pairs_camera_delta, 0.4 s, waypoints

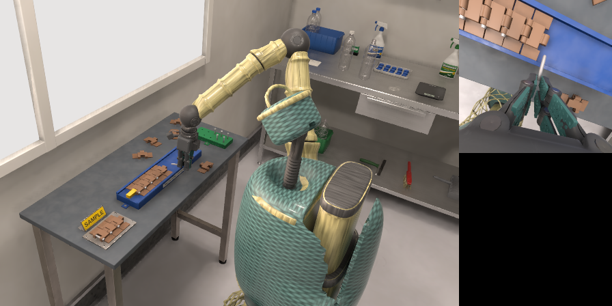R -184 45 1748, -16 80 58, 40 -48 78, 8. Base. Camera 1100, 9 -83 -55

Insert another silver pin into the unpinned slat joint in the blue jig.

position x=-22 y=+46 z=-21 rotation rx=+3.8 ry=-1.4 rz=+11.4 grip=-8 | base forward=+0 left=+0 turn_left=+0.0
